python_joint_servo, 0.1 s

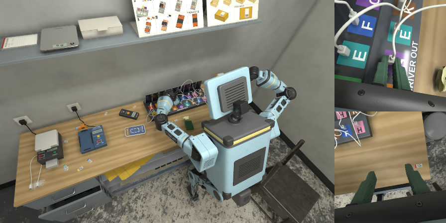R joints 155 71 -96 120 103 -98 50, 429 -343 1105, 27 1 -96, 0 -100 -1, 55. L joints 107 24 -85 64 113 -64 -60, 628 60 864, -1 -61 -79, -100 1 1, 10. Torso joints 387. Base. Camera -227 657 2036, 54 -30 -78, -41 -91 6
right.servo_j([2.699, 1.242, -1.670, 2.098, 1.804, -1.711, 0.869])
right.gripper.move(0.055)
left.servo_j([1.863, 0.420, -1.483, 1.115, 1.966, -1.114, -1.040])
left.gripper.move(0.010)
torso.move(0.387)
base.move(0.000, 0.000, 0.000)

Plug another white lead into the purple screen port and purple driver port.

right.servo_j([2.695, 1.235, -1.673, 2.087, 1.801, -1.709, 0.865])
left.servo_j([1.826, 0.401, -1.487, 1.071, 1.951, -1.102, -1.073])
left.gripper.move(0.000)
